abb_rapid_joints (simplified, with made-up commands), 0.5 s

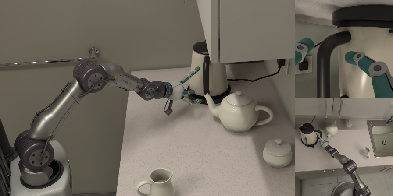R joints -15 45 87 -17 -65, 671 162 86, 88 23 -41, -6 92 39, 85, tips 0 -47 123, 8 4 124, -79 46 110. Torso joints 577. Camera 206 -1058 913, 19 82 -54, 96 -28 -9
MoveAbsJ [-14.8,44.9,86.6,-17.4,-64.5], v10, fine, tool0;
g_MoveTo 84.8;
Set_thumb [0.0,-47.4,123.3];
Set_index [7.8,4.5,124.0];
Set_middle [-78.8,45.5,110.3];
Set_torso [577.3];

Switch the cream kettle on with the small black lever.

MoveAbsJ [-15.5,44.2,86.3,-13.5,-53.0], v40, fine, tool0;
g_MoveTo 59.3;
Set_thumb [0.0,-43.4,123.3];
Set_index [2.8,1.5,123.0];
Set_middle [-53.7,30.7,123.2];
